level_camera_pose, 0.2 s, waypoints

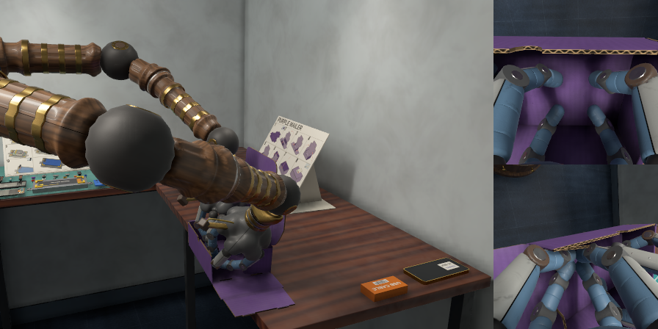R -61 498 1001, -47 74 48, 48 -25 84, 6, tips 0 -13 179, 13 0 179, 0 13 179, -13 0 180. L -57 517 1112, 0 100 0, -92 0 40, 56, tips 0 37 178, 37 0 178, 0 -38 179, -38 0 179. Base. Camera 538, 0 25 97, 100 -1 0
R485625500453574548548475584006t500500500i500500500m500500500r500500500 L486629528500600500408500540056t500500500i500500500m500500500r500500500 B500500500

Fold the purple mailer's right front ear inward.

R484625501451574546548479585003t500501500i499500500m500499499r501500500 L485632528500600500408500540074t500512504i507499503m500493502r494499502
